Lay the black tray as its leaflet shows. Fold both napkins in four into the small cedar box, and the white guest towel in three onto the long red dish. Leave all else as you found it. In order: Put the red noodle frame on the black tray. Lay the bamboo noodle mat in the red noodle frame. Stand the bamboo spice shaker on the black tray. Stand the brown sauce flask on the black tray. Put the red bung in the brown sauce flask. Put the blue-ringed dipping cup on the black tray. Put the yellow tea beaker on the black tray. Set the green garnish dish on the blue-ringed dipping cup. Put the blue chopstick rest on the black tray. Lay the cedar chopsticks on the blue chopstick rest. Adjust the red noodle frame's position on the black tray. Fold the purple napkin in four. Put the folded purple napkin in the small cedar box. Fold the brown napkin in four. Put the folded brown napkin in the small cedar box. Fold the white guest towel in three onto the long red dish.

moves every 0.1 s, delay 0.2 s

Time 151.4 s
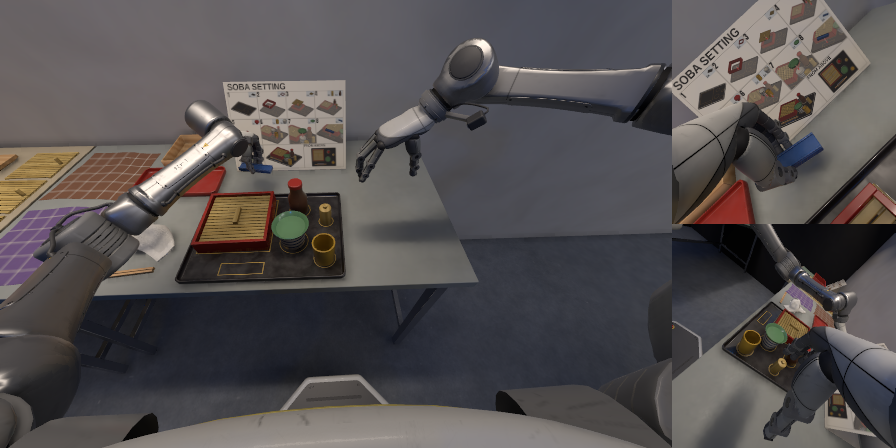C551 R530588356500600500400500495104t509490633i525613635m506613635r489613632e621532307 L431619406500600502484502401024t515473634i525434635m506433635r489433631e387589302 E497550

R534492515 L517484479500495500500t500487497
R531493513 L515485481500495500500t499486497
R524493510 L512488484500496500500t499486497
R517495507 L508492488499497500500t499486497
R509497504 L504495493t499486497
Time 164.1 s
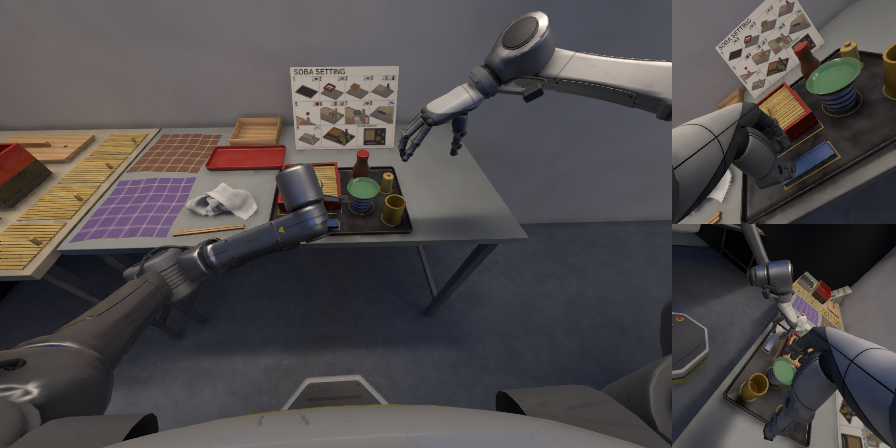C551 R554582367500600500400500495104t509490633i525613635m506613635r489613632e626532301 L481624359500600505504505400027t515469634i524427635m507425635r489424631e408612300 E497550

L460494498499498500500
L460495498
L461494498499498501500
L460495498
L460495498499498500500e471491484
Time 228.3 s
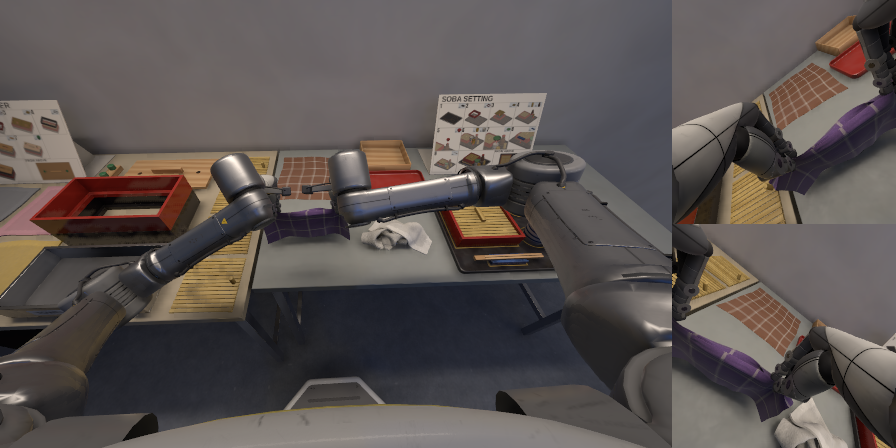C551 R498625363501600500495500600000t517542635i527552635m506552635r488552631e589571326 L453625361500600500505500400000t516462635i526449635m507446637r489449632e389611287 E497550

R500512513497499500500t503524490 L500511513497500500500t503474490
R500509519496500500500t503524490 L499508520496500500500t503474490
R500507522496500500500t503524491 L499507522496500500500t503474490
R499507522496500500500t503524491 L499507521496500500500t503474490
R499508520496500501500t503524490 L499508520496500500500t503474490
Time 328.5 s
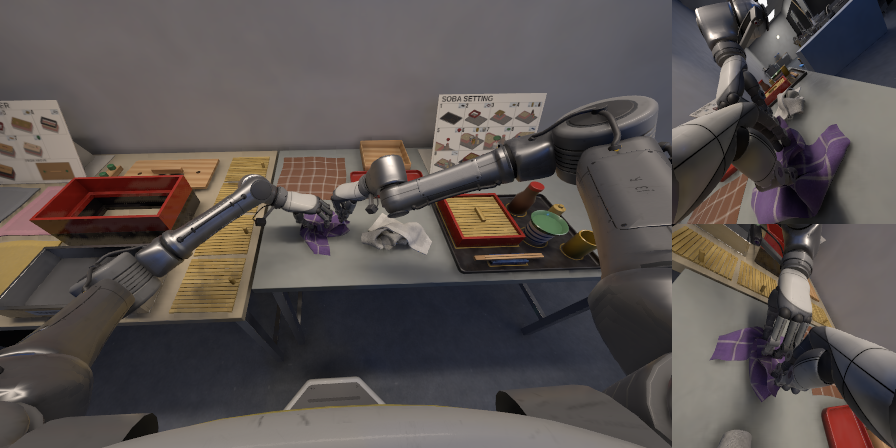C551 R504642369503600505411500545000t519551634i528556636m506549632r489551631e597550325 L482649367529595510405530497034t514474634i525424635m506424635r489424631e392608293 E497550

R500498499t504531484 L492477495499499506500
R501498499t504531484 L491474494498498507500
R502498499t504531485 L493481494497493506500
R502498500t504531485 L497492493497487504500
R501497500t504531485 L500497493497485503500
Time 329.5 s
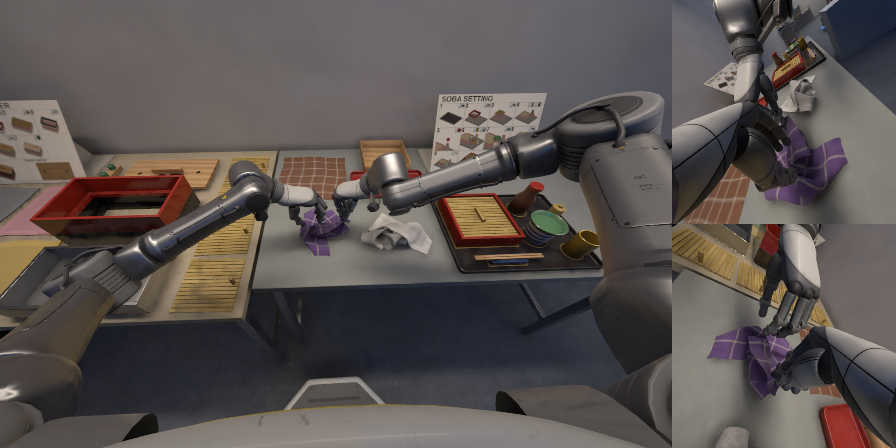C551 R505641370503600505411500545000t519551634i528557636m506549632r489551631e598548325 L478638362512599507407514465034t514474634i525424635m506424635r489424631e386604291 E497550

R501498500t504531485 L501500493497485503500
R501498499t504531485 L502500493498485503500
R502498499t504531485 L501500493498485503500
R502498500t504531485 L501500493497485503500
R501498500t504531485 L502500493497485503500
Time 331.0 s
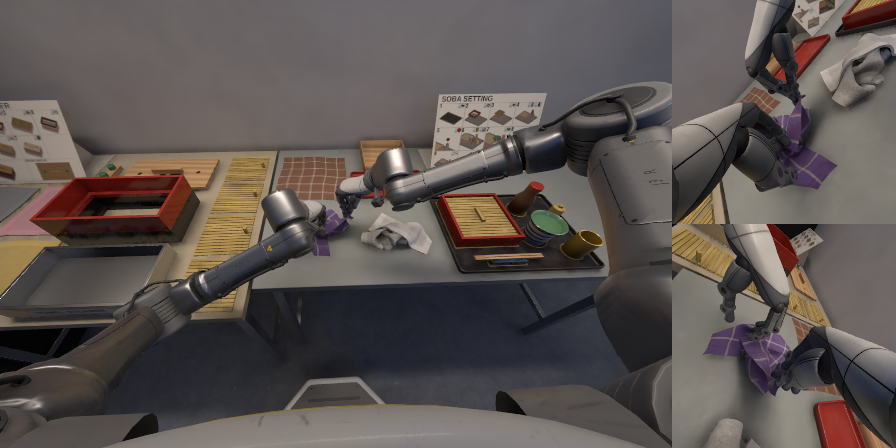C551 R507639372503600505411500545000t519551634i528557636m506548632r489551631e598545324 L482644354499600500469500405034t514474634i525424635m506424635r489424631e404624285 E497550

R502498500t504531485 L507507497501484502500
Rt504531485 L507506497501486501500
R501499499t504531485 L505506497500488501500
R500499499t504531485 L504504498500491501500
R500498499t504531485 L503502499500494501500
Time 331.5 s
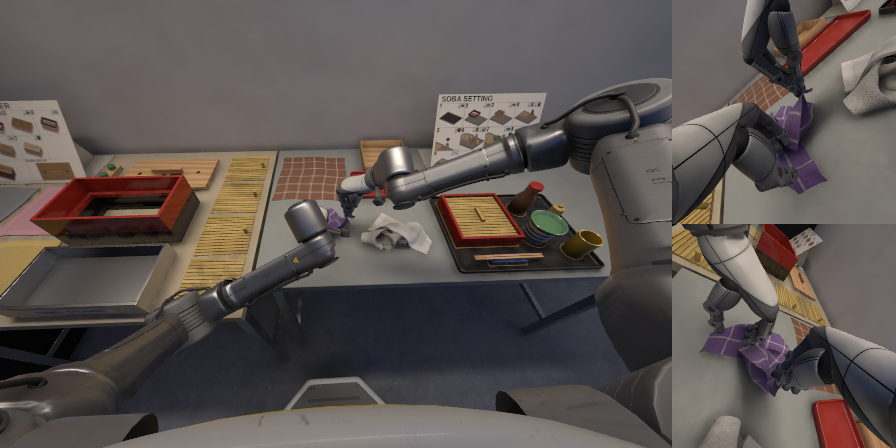C551 R508638372503600505411500545000t519551634i528557636m506549632r489551631e598544324 L486647353498600500497500400034t514474634i525424635m506424635r489424631e416629283 E497550

Rt504531485 L501501499500497500500
R500499499t504531485 L499500499
Rt504531485
Rt504531485
Rt504531485
Rt504531485
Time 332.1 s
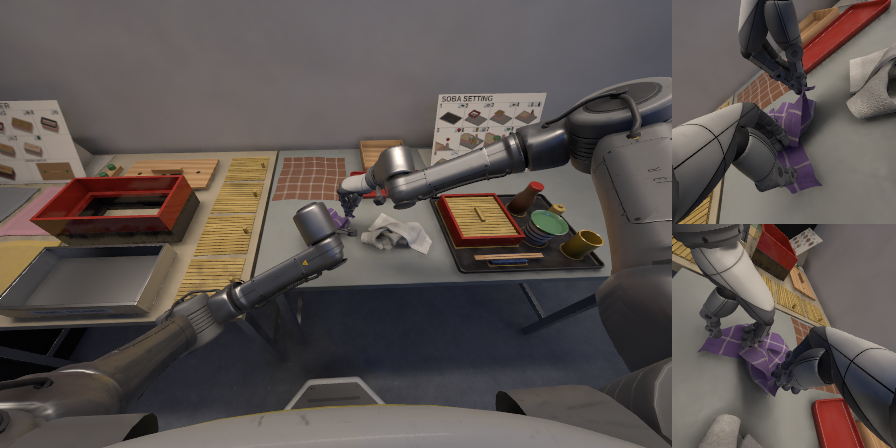C551 R509638373503600505411500545000t519551634i528557636m506549632r489551631e598544324 L487649353497600500505500400034t514474634i525424635m506424635r489424631e421631283 E497550

Rt504531485
Rt504531485
Rt504531485
R498499499t504531485 L499499499
Rt504531485
Rt504531485
Rt504531485
Rt504531485
Rt504531485 L499501498t500499500r500502500
Rt504531485 L500502497t501492498i500504499m500502499r500505500
Rt504531485 L501504496500499501500t500499500i500501500m500501500r500501500
Rt504531485 L502507494t500495499i500502500r500502500
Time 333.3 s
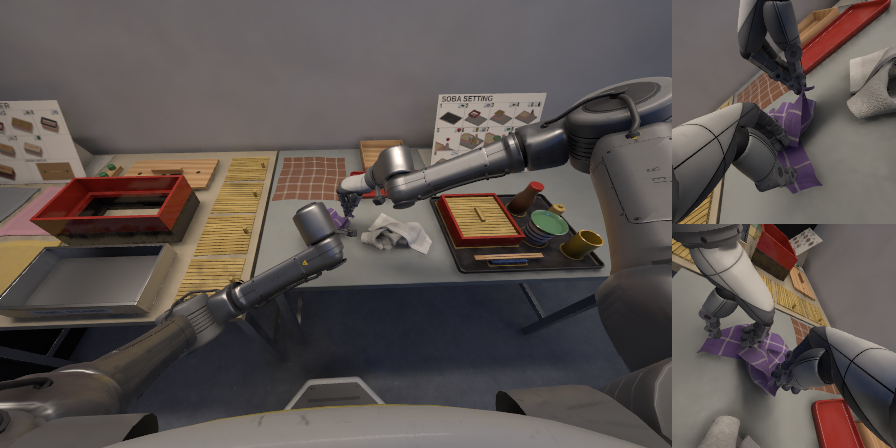C551 R508638373503600505411500545000t519551634i528557636m506549632r489551631e598544324 L487649353497600500505500400034t515474634i525424635m506424635r489424631e420631282 E497550

Rt504531485 L502510494t501488498i499506499m500503500r500502500
Rt504531485 L501511496t500501500i500499500m500499500r500499500e498502497
Rt504531485 L500509497t499507501i500498500m500500501e497500499
Rt504531485 L500506499i501497501
Rt504531485 L500503499m500501500r500499500
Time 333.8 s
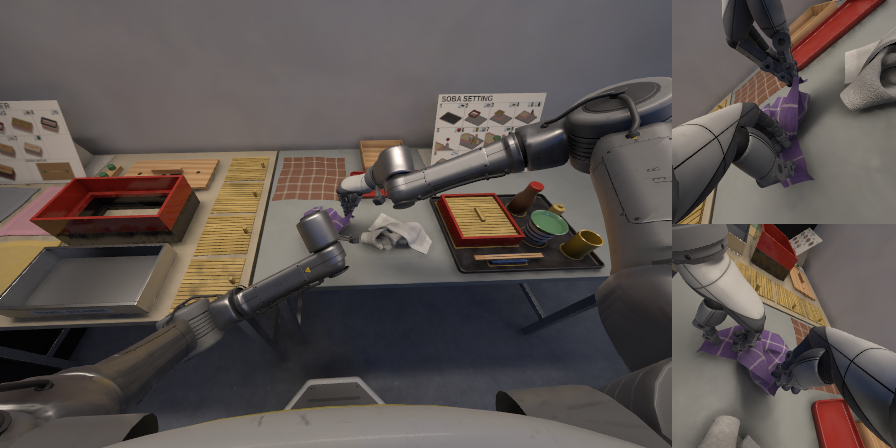C551 R508638373503600505411500545000t519551634i528557636m506548632r489551631e598544324 L488653351496600500506500400020t516464633i524429634m506426635r489428631e421632280 E497550

Rt504531485
Rt504531485 L499499499
Rt504531485
Rt504531485
Rt504531485
Rt504531485 L500501499
Rt504531485 L500503499
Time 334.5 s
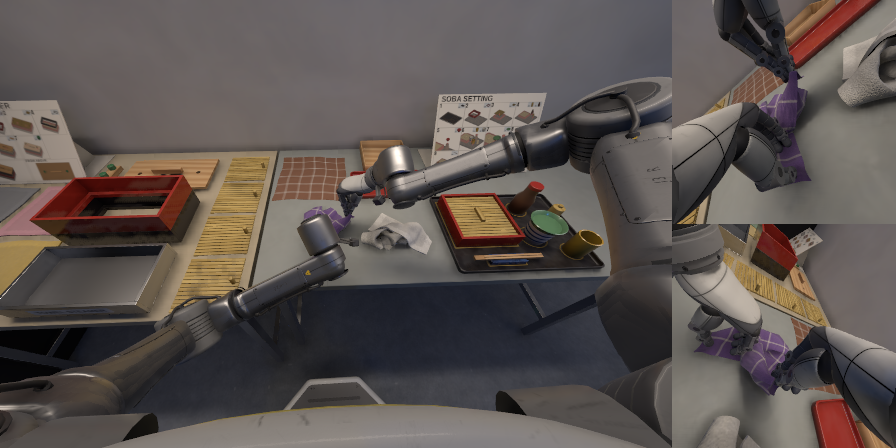C551 R508638373503600505411500545000t519551634i528557636m506549632r489551631e598544324 L488655351496600500506500400031t515473634i525426635m506426635r489425631e420632280 E497550

Rt504531485 L499504499
Rt504531485 L499504499500500500500i500499500
Rt504531485
R500500499t504531485
Rt504531485 Li500498501
Rt504531485 Lt500500501
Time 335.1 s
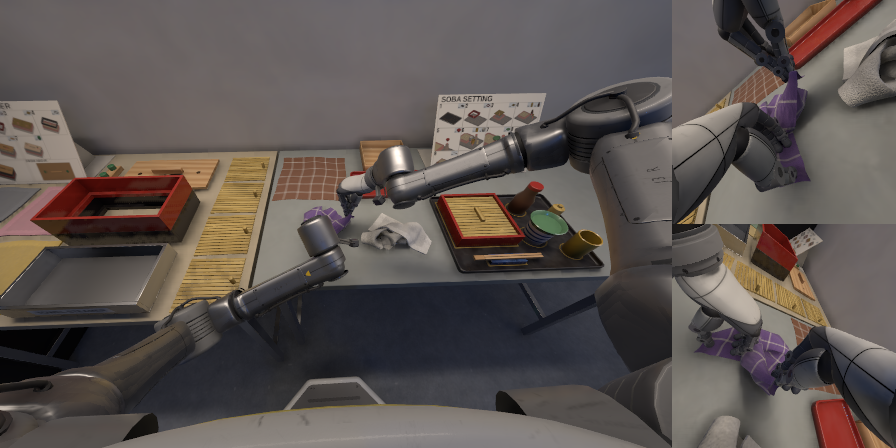C551 R508638373503600505411500545000t519551634i528557636m506549632r489551631e598544325 L488656351496600501506501400030t515473634i525427635m506426635r489425631e420633280 E497550

Rt504531485
R499499499t504531485
Rt504531485 Lt500498500i500502500m500502500r500503500
Rt504531485 L499503499t501494500i500505500m500505500r500505500
Rt504531485 Lr500505500
Rt504531485 Lt501494500i500505500m500505500r500505500
Rt504531485 L499502499t501494500i500505500m500505500r500505500
Rt504531485 Lt501494499i500505500m500505500r500505500
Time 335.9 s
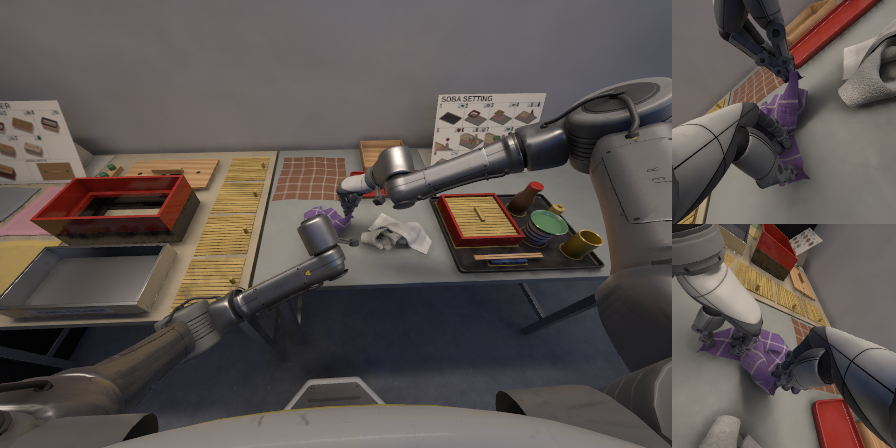C551 R508638373503600505411500545000t519551634i528557636m506549632r489551631e598544325 L488656351496600500506500400023t515470635i525431635m506430635r489430631e420632280 E497550

Rt504531485 L500502499t501493499i500505500m500505500r500505500
Rt504531485 Lt501494500i500505500m500505500r500506500
Rt504531485 Li500505500m500505500r500506500
Rt504531485 L499502498t501496500i500505500m500505500r500506500
Rt504531485 Lt501494500i500506500m500505500r500506500
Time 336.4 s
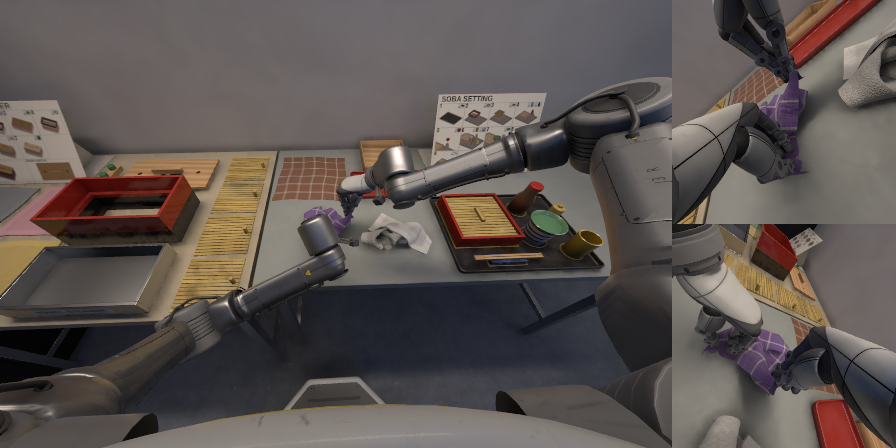C551 R508638373503600505411500545000t519551634i528557636m506548632r489551631e598544324 L488656351496600500506500400008t516462634i525438635m506438635r489438632e420632280 E497550

Rt504531485 Lt501494500i500506500m500505500r500506500
Rt504531485 Lt501494500i500506499m500505500
Rt504531485 Lt501494499i499504499m500502499r500503499
Rt504531485 Lt502483494i497511496m500506497
Rt504531485 Lt503473488i495516493m500509495
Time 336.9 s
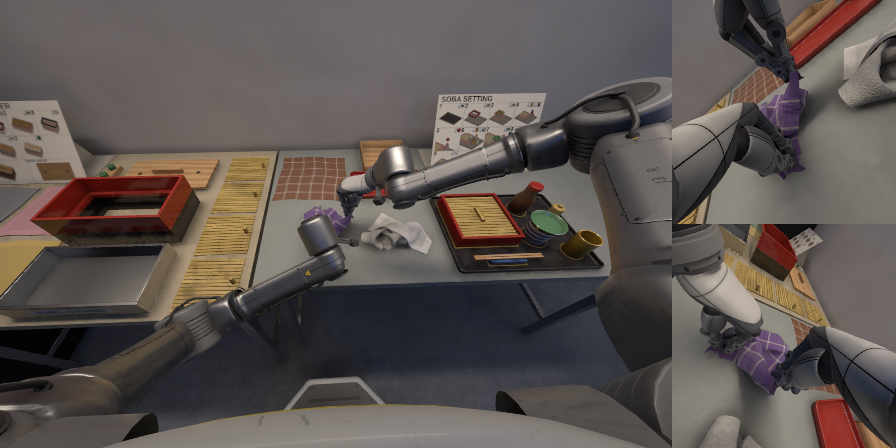C551 R508638373503600505411500545000t519551634i528557636m506549632r489551631e598544325 L488656351496600500506501400000t517458636i526444636m506444636r489447632e420632280 E497550

Rt504531485 Lt504468485i495519492m499510495
Rt504531485 Lt503471487m499510495
Rt504531485 Lt503472487
Rt504531485 Lt503472487
Rt504531485 Lt503472487
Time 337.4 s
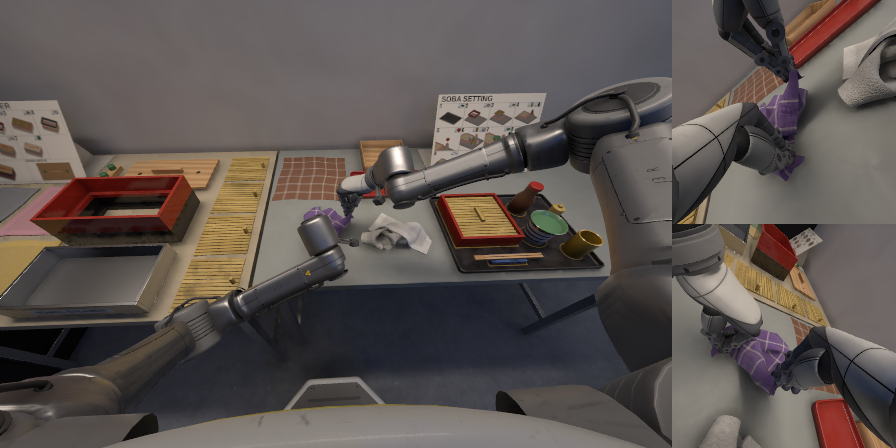C551 R508638373503600505411500545000t519551634i528557636m506549632r489551631e598544325 L488656351496600500506500400000t518453634i524446636m506446636r489449631e420632280 E497550

Rt504531485 Lt503472487
Rt504531485 Lt503472487
Rt504531485 Lt503472487
Rt504531485 L500503499t503472487
Rt504531485 Lt503472487
Rt504531485 Lt503472486
Rt504531485 L499502499t503472486
Rt504531485 Lt503472487
Rt504531485 Lt503472487
Rt504531485 Lt503472487
Rt504531485 L499498499t503472487
Rt504531485 L499495499500502500500t503472487
Rt504531485 L498490498500504500500t503472487
Rt504531485 L497483498500507500500t503472487
Rt504531485 L496480499500509500500t503472487
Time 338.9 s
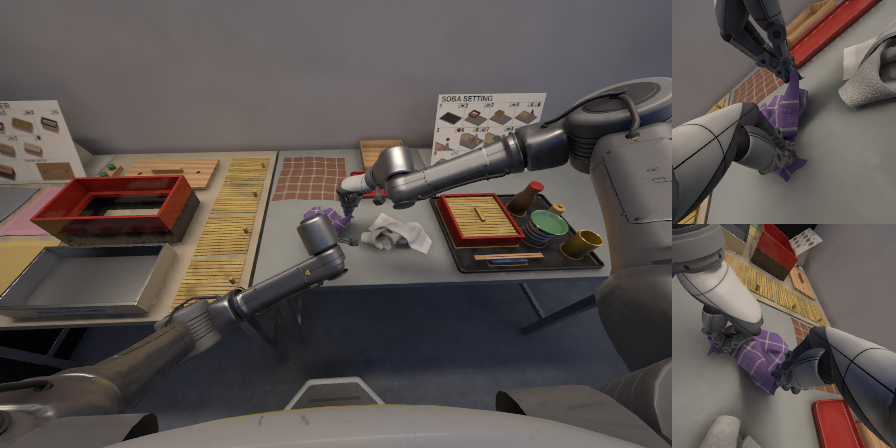C551 R508638373503600505411500545000t519551634i528557636m506549632r489551631e598544324 L488655351496600500504500400000t518453634i525446636m506446636r489449631e420632280 E497550

Rt504531485 L495484499500510500500t503472487
Rt504531485 L494489499500510500500t503472487
Rt504531485 L494491500500511499500t503472486
Rt504531485 L493491500499511499500t503473487
Rt504531485 L493491499500511500500t503473487
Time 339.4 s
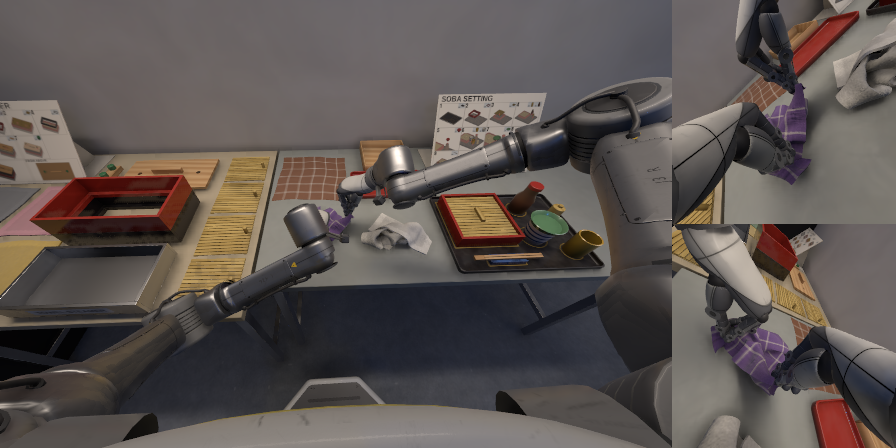C551 R508638373503600505411500545000t519551634i528557636m506549632r489551631e598544324 L486647351496600501488500401000t518452634i525445636m506451633r489449631e414629282 E497550

Rt504531485 L493492500500511500500t503473487
Rt504531485 L494492500500511500500t500502500i500500499m500494502r500496500
Rt504531485 L493492500500511500500
Rt504531485 L493492499500511499500t500496499i499503499m500496502e482488504
Rt504531485 L494492499500510499500t503487496i499506497m500501500
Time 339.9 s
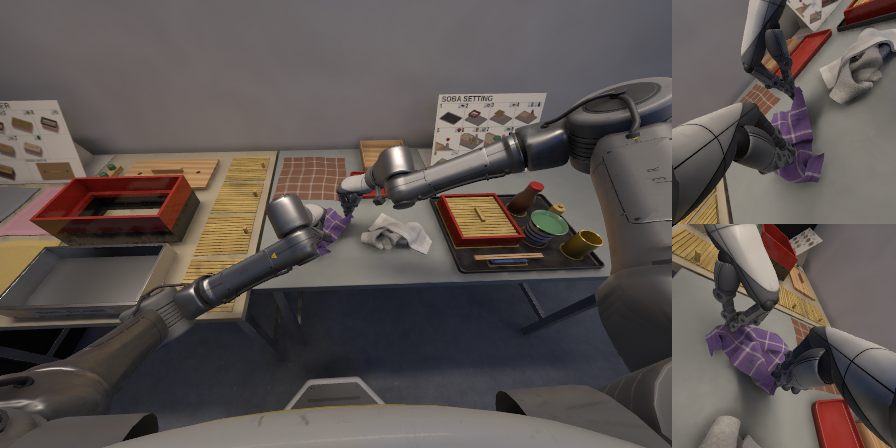C551 R508638373503600505411500545000t519551634i528557636m506549632r489551631e598544324 L482643351496600501468500405000t518453634i525445636m506450633r489448631e406625284 E497550

Rt504531485 L494492500500509500500t501492498i500502499m500501500
Rt504531485 L495493500500508500500t500499499i500499500m500499500
Rt504531485 L496495499500506500500t500500499i500498500
Rt504531485 L497497499499504500500
Rt504531485 Lt501495498i500499499
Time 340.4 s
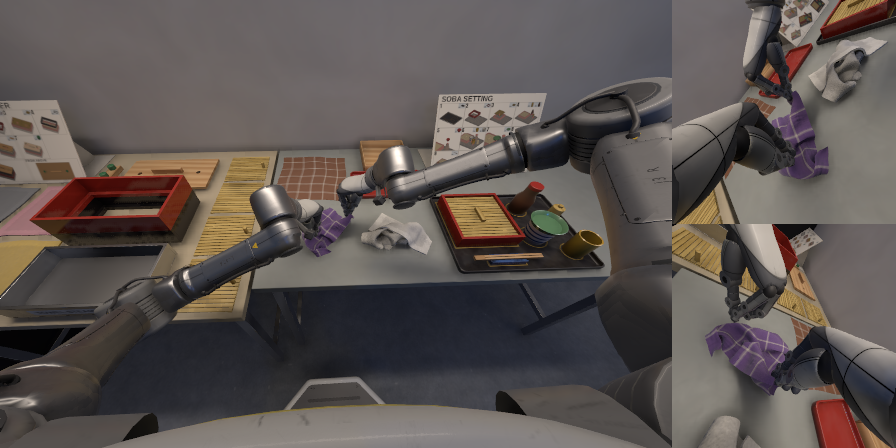C551 R508638373503600505411500545000t519551634i528557636m506548632r489551631e598544324 L479639352497600502451500413000t517456635i525446635m506447635r489445631e398620285 E497550

Rt504531485 L500499499500501499500m500501500
Rt504531485
Rt504531485
Rt504531485 Li501499500
Rt504531485
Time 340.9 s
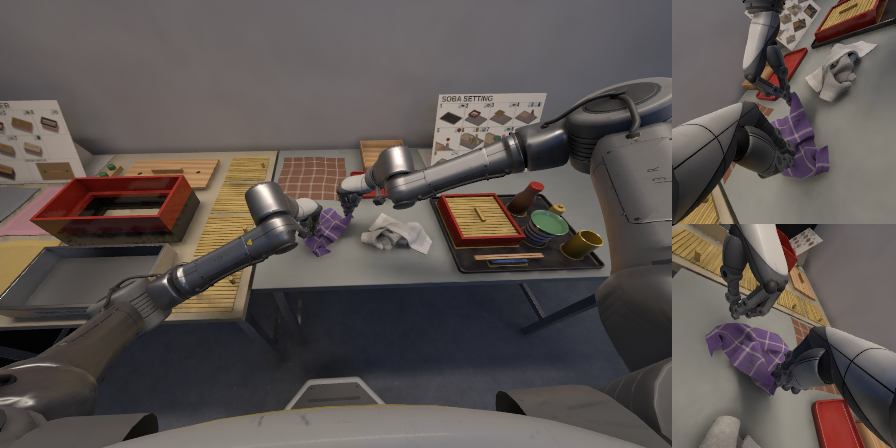C551 R508638373503600505411500545000t519551634i528557636m506549632r489551631e598544324 L479639352497600502447500415000t517456634i525446635m506446635r489445631e396618285 E497550

Rt504531485 L500500499500499500500t501497499i501497500m500499500r500499500
Rt504531485 L501501499500497500500t499505500i502488503m501492501r500492501
Rt504531485 L502502498500495501500t498515500i501481501m501485500r500487500
Rt504531485 L503503497500493501500t497519500i501480501m500486499r500484500
Rt504531485 L503504497500491500500i499486498m500486500r500487500
Rt504531485 L504505498500489500500t499506500
Rt504531485 L505505498500488500500t500501500i499498499
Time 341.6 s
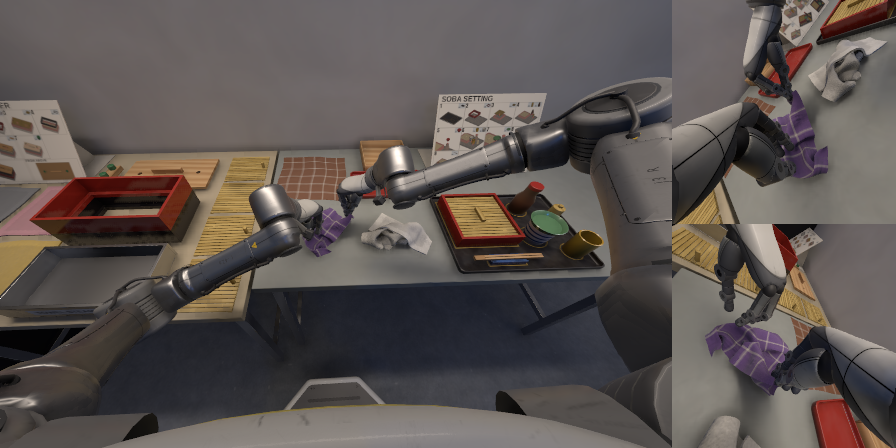C551 R508638373503600505411500545000t519551634i528557636m506549632r489551631e598544324 L479640351497600501453500412022t515469634i526430637m507433635r489432631e399620285 E497550

Rt504531485 L504505497501488501500m500499500
Rt504531485 L504505497501488501500t500499500
Rt504531485 L505505497500488500500
Rt504531485 L505506497500488500500t500499500i500501500
Rt504531485 L505506497500488500500
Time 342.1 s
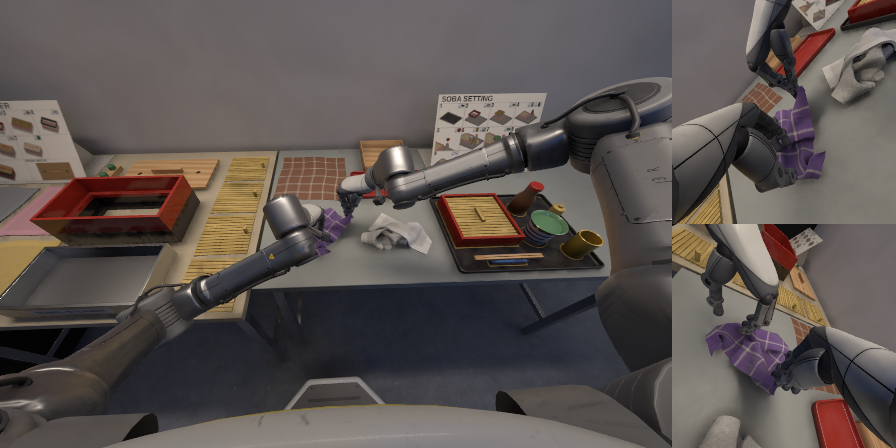C551 R508638373503600505411500545000t519551634i528557636m506549632r489551631e598544324 L482643350496600501474500403035t514475634i525424636m507425635r489424631e406626283 E497550

Rt504531485 L504505497500488501500
Rt504531485 L503506497500488501500
Rt504531485 L504507497500488500500
Rt504531485 L503508498500488500500
Rt504531485 L502509498500489501500
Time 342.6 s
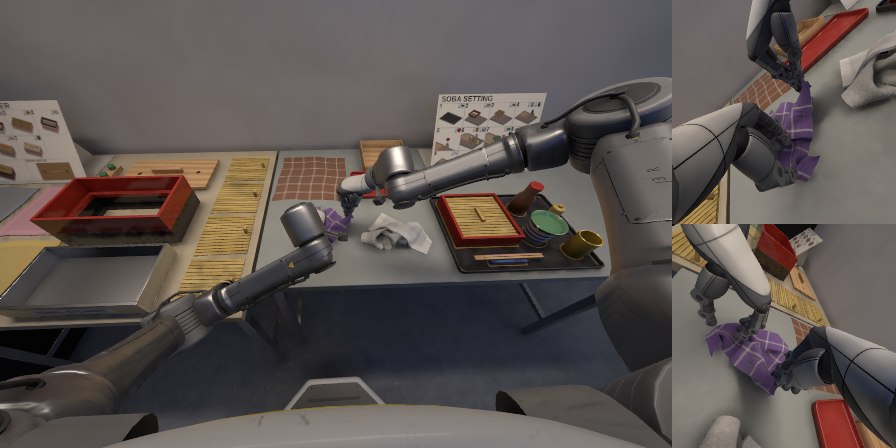C551 R508638373503600505411500545000t519551634i528557636m506548632r489551631e598544324 L484646349496600500497500400033t515474634i525425636m507425635r489424631e415630281 E497550

Rt504531485 L502512499501491500500
Rt504531485 L501513499501494500500e504503497
Rt504531485 L500513498e500501498
Rt504531485 L499511499
Rt504531485 L500505499500500500500
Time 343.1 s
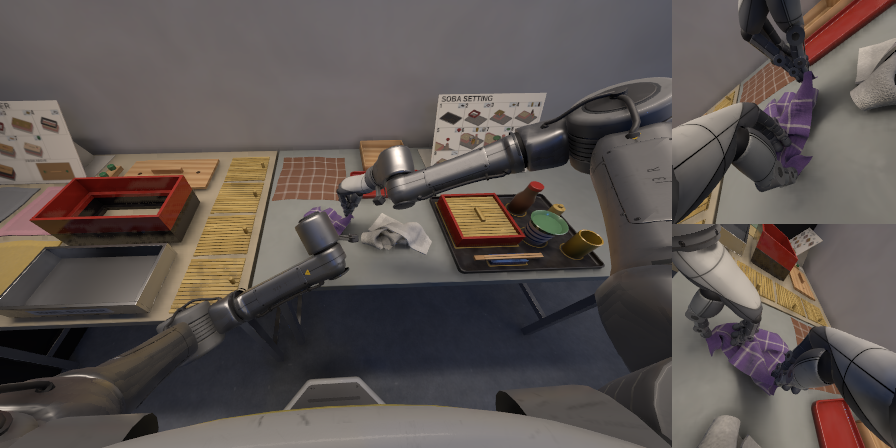C551 R508638373503600505411500545000t519551634i528557636m506549632r489551631e598544324 L485652349496600499515500401033t515474634i525425636m507425635r489424631e421633279 E497550

Rt504531485
Rt504531485
Rt504531485 L499499499
Rt504531485
Rt504531485
Rt504531485 Lt500498500i500503500m500502500r500502500
Rt504531485 Lt501495500i500506500m500505500r500505500
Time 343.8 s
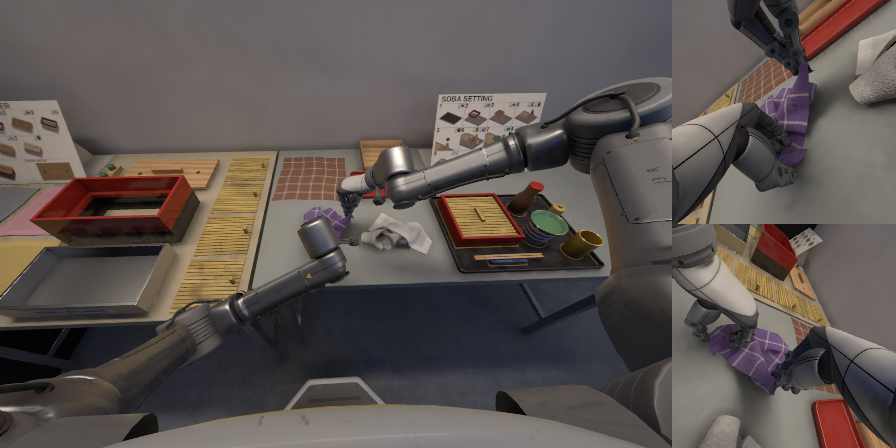C551 R508638373503600505411500545000t519551634i528557636m506549632r489551631e598544324 L485655349496600499516500401033t515474634i525425636m507425635r489424631e421634278 E497550

Rt504531485 Li500506500m500505500r500505500
Rt504531485 Lt501496500i500506500m500505500r500505500
Rt504531485 Lt501496500i500506500m500505500r500505500
Rt504531485 Li500506500m500505500r500505500
Rt504531485 Lt501496500i500506500m500505500r500506500
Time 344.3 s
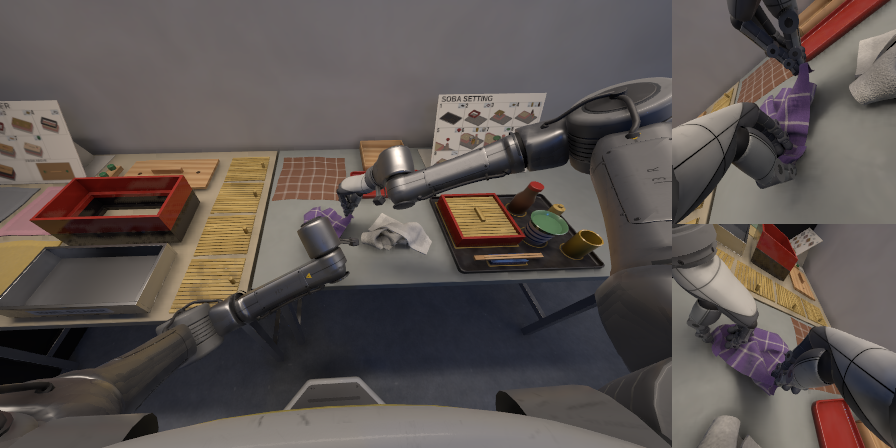C551 R508638373503600505411500545000t519551634i528557636m506548632r489551631e598544324 L485655349496600499516500401021t515469634i525433636m507431635r489431632e421634278 E497550

Rt504531485 Lt501496500m500505500r500506500
Rt504531485 Lt501496500m500505500
Rt504531485 Lt501496500
Rt504531485 Lt501496500
Rt504531485 Lt500497499i499504499m500502499r500503500
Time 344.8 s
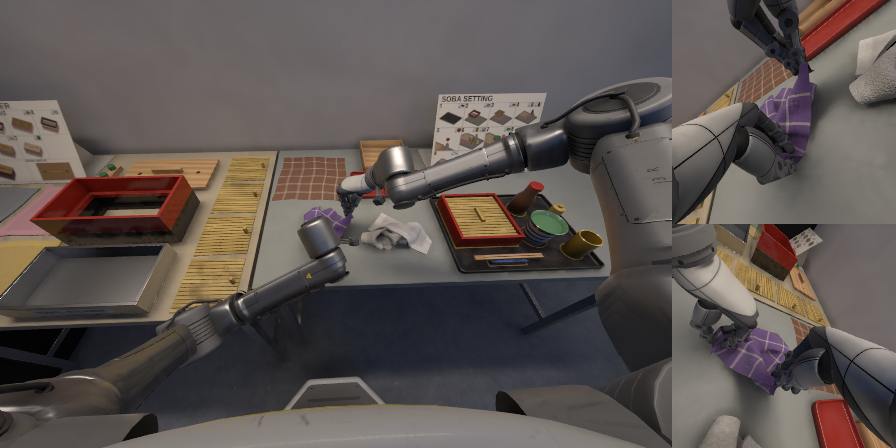C551 R508638373503600505411500545000t519551634i528557636m506548632r489551631e598544324 L485655349496600499516500401008t516463634i525439636m507439636r489439632e421634278 E497550

Rt504531485 Lt501493498i499507498m500504499r500507500
Rt504531485 Lt501489496i499509497m500505498r500507500
Rt504531485 Lt501489497
Rt504531485 Lt500492498
Rt504531485 Lt500494498
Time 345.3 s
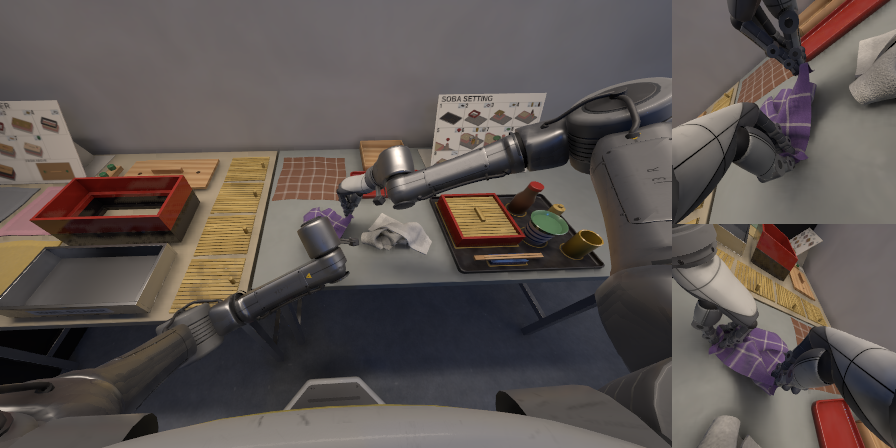C551 R508638373503600505411500545000t519551634i528557636m506549632r489551631e598544324 L485655349496600499516500401000t517458633i525443635m507442635r489446632e421634278 E497550

Rt504531485 Lt500496499i498505499r500501500
Rt504531485 Lt500498499i499504499m499501500
Rt504531485 Lt500499500i499503499
Rt504531485 Lt500499500r500501500
Rt504531485 Lt500499500
Rt504531485 Lt500499500i500502500
Rt504531485
Rt504531485 Lt500499500
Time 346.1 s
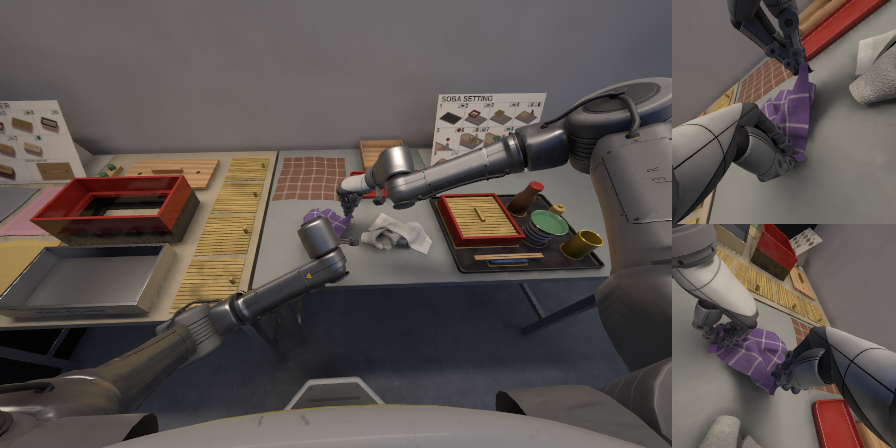C551 R508638373503600505411500545000t519551634i528557636m506548632r489551631e598544324 L485655349496600499516500401000t517460634i525443635m506443635r489448632e421634278 E497550

Rt504531485
Rt504531485 Lt500494498i499504498m500502499
Rt504531485 Lt501489497i498507497m500503499
Rt504531485 Lt501489496
Rt504531485 Lt501489497
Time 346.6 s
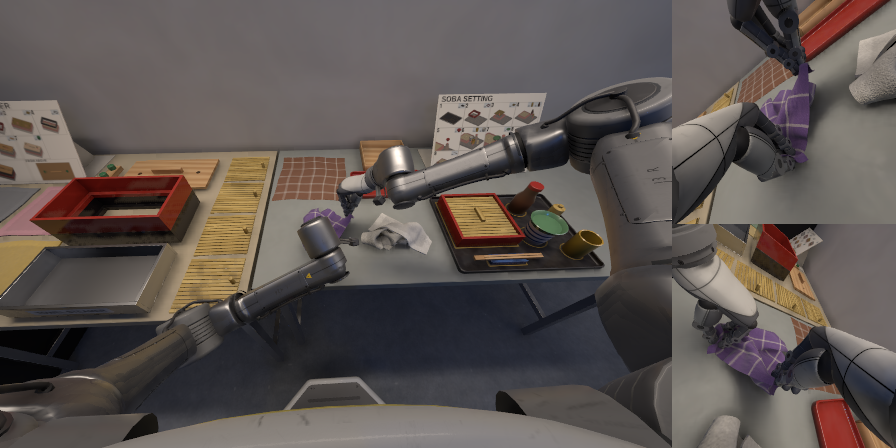C551 R508638373503600505411500545000t519551634i528557636m506548632r489551631e598544324 L485655349496600499516500401000t517459634i525444635m506443635r489448632e421634278 E497550

Rt504531485 Lt501490497
Rt504531485 Lt501490497
Rt504531485 Lt501490497m500503499
Rt504531485 Lt501490497
Rt504531485 Lt501490496i499508497
Rt504531485 Lt501489496
Rt504531485 Lt501489496
Rt504531485 L499496499500501500500t501489497
Rt504531485 L499491499500503500500t501489497
Rt504531485 L498486500500506499500t501489497
Rt504531485 L497483500500508499500t501489496
Rt504531485 L496483500500509500500t501489496m500504498
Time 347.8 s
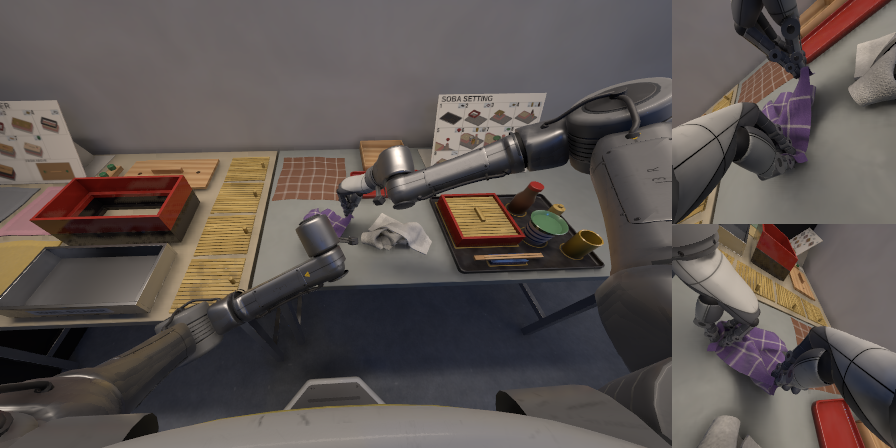C551 R508638373503600505411500545000t519551634i528557636m506548632r489551631e598544324 L485653349496600499513500401000t517458634i526444636m506444635r489448632e421633279 E497550

Rt504531485 L495486501500510500500t501489496
Rt504531485 L494490501500511500500t501489496
Rt504531485 L494492501500511500500t501489496
Rt504531485 L494492500500511499500t501489496e482491505
Rt504531485 L494493500500511499500t501489497
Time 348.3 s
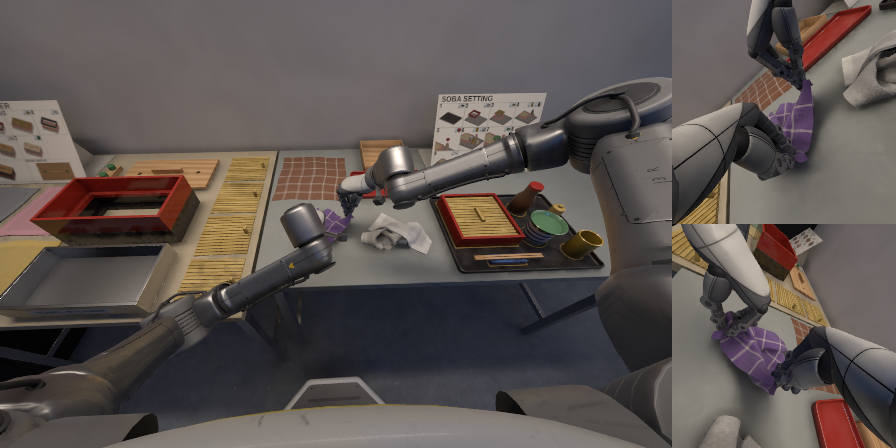C551 R508638373503600505411500545000t519551634i528557636m506548632r489551631e598544324 L483646350496600500494500400000t517458634i526444636m506444635r489448632e414630281 E497550

Rt504531485 L494493501500511500500t501489497m500503499
Rt504531485 L494492501500511500500t501489497
Rt504531485 L494492500500511499500t501489496i497509497
Rt504531485 L494493500500511499500t501489496m500504498
Rt504531485 L494493501500511500500t501489496
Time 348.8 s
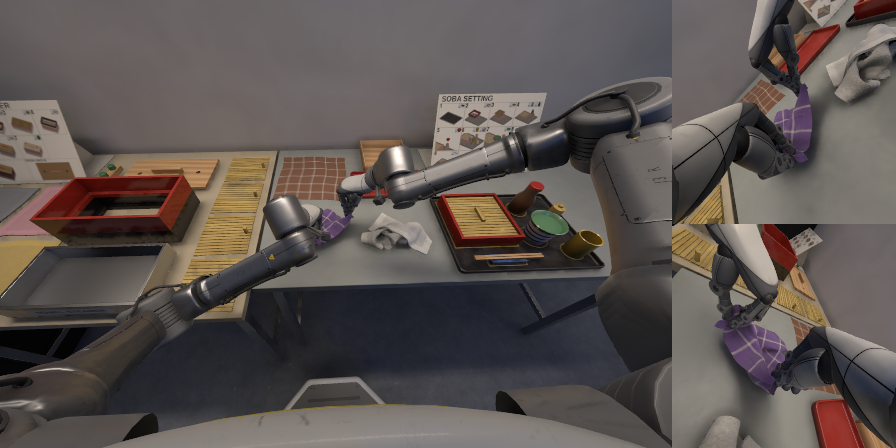C551 R508638373503600505411500545000t519551634i528557636m506548632r489551631e598544324 L480642351496600501473500404000t517458634i526444636m506444635r489448632e405625283 E497550

Rt504531485 L494493501500511500500t501489496
Rt504531485 L495493500500510500500t501489496
Rt504531485 L495493500500509499500t501489496
Rt504531485 L496494500500508499500t501489496
Rt504531485 L497496500500506500500t501489496
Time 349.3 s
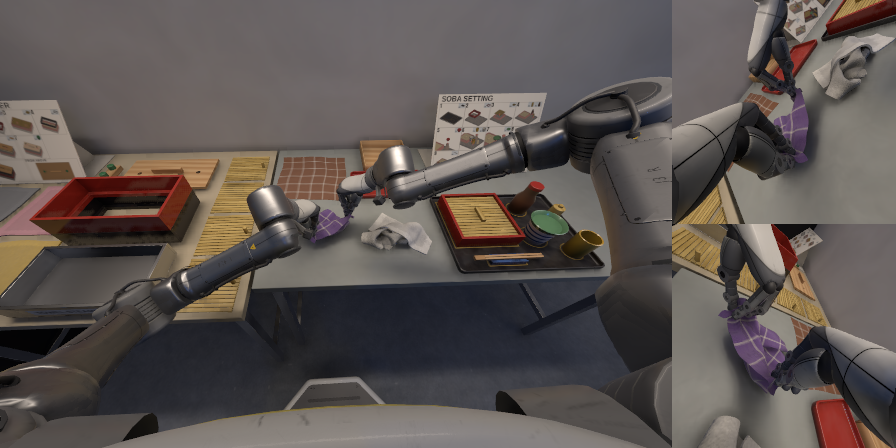C551 R508638373503600505411500545000t519551634i528557636m506548632r489551631e598544324 L477639351497600502454500411000t517458634i525444636m507445635r489448632e398620284 E497550

Rt504531485 L498498499500503500500t501489496
Rt504531485 Lt501489496
Rt504531485 Lt501489496
Rt504531485 Lt501489496
Rt504531485 Lt501489496
Rt504531485 Lt501488496
Rt504531485 Lt501488496
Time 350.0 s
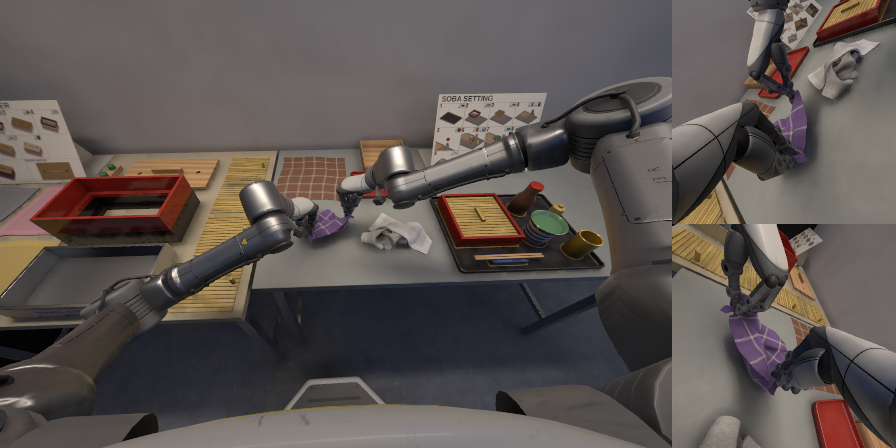C551 R508638373503600505411500545000t519551634i528557636m506549632r489551631e598544324 L476638352497600502448500415000t517458634i525445636m507445635r489448632e394618284 E497550

Rt504531485 Lt501488496
Rt504531485 Lt501489496
Rt504531485 Lt501489496
Rt504531485 L501499499t501488496
Rt504531485 Lt501488496
Rt504531485 Lt501488496
Rt504531485 Lt501488496
R500498498t504531485 L499498499500501500500t501488496
R499494498t504531485 L498496500500503500500t501488496
R498489497500499501500t504531485 L497494501500505500500t501488496
R497485496t504531485 L496491501500507500500t501488496
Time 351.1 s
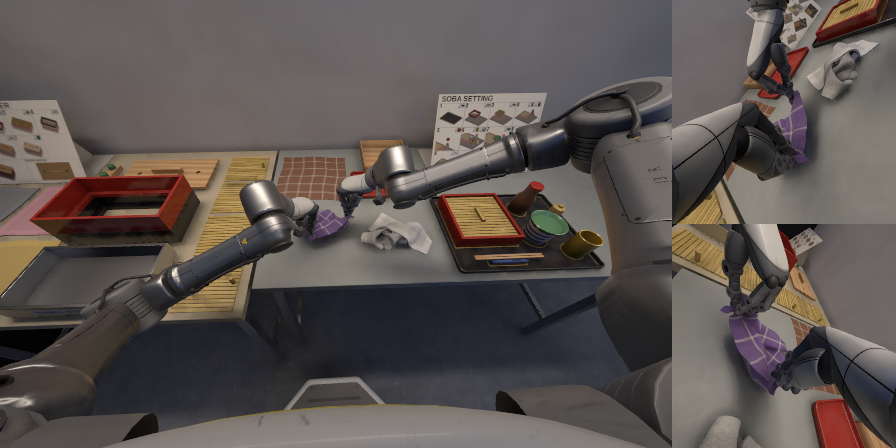C551 R508637372503600505411500545000t519551634i528557636m506548632r489551631e598544324 L476637352497600502446500416000t517458634i525445636m507445635r489448632e394618285 E497550

R496481496t504531485 L494489502500509500500t501489496
R495478495500499500500t504531485 L493487503500511500500t501489496
R495476494t504531485 L493486503500513500500t501489496
R495475494500499500500t504531484 L493485503500513500500t501489496
R495475493t504531485 L493485504500512500500t501489497
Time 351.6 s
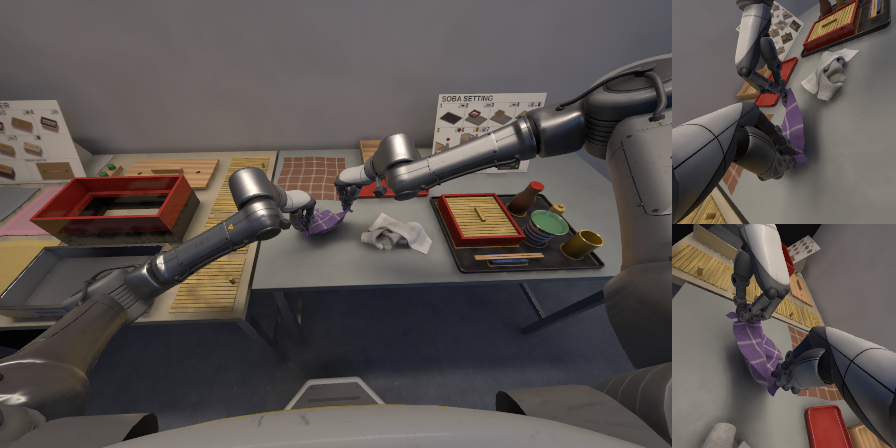C551 R506628371502600505410499543000t519551634i528557636m506548632r489551631e599537324 L473633353497600502433500426000t517458634i525445636m507445635r489448632e390612287 E497550

R496476492500498500500t504531485 L494486503500512499500t501489497
R497476491500497500500t504531485 L493485503500513499500t501489496
R497476491t504531485e494474496 L493485503500513500500t501489496
R497477490500498500500t504531484e493474496 L493485503500512500500t501489496
R497477489500497500500t504531484e494476495 L494483502500512500500t501489496
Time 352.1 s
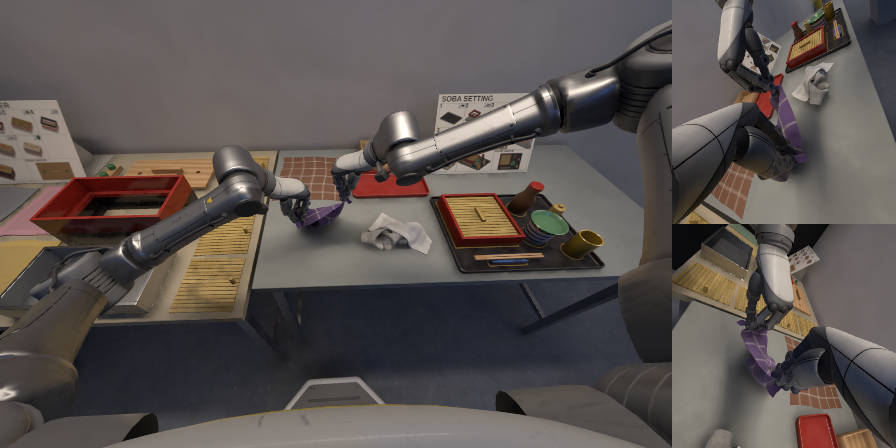C551 R504615367501600505409499540000t519551634i528557636m506549632r489551631e598526321 L470625355498600503417500444000t517458634i525444636m507445635r489448632e383603290 E497550

R497477488499497500500t504531485e494478495 L493479501500512500500t501489496
R497477488499497500500t504531485e495478494 L493474500500512500500t501489496
R497477488500497500500t504531485e495477493 L492469499500512500500t501489497
R498478488500498499500t504531485e495479493 L492467496499511500500t501489497
R498479486500497499500t504531485 L492466495499510500500t501489496
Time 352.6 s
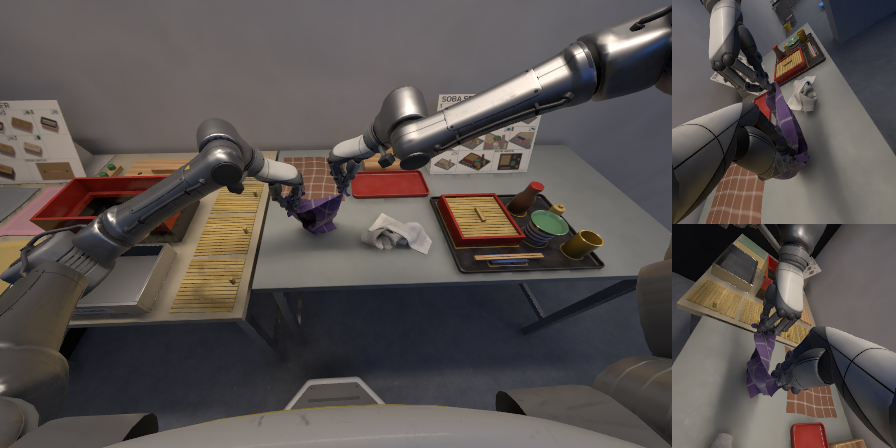C551 R503603362501600505407499536000t519551634i528556636m506549632r489551631e597513318 L466614357499600504406500465000t517458634i525444636m507445635r489448632e379592294 E497550

R498481483499497500500t504531485 L493466495500510500500t501489496
R499485479499497500500t504531485 L494467492500509500500t501489496
R500489476500496500500t504531485 L496472484499508500500t501489496
R501493476500496500500t504531485 L497479476499507500500t501489496
R501496477500497500500t504530485 L498486473500505501500t501489496
